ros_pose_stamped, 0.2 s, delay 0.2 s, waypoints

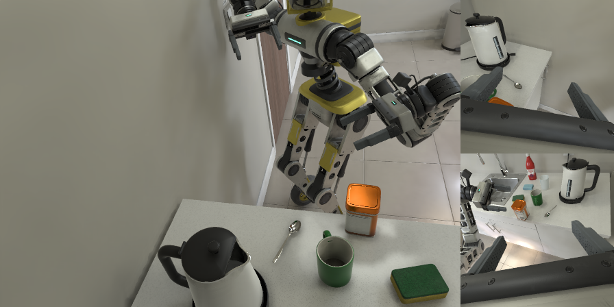R 346 152 361, 28 83 -49, 95 -31 2, 110. L 311 484 237, 85 -40 -33, -47 -87 -17, 110. Camera 785 940 768, -25 -72 -65, -86 48 -19
right_pose: {position: {x: 0.3457, y: 0.1523, z: 0.3609}, orientation: {x: -0.695, y: -0.512, z: -0.414, w: 0.290}}
right_gripper: {position: 0.1100}
left_pose: {position: {x: 0.3113, y: 0.4841, z: 0.2371}, orientation: {x: 0.776, y: -0.248, z: 0.575, w: 0.076}}
left_gripper: {position: 0.1100}

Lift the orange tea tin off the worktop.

right_pose: {position: {x: 0.3701, y: 0.1708, z: 0.3415}, orientation: {x: -0.709, y: -0.475, z: -0.439, w: 0.282}}
left_pose: {position: {x: 0.3080, y: 0.5253, z: 0.2098}, orientation: {x: 0.763, y: -0.270, z: 0.576, w: 0.116}}
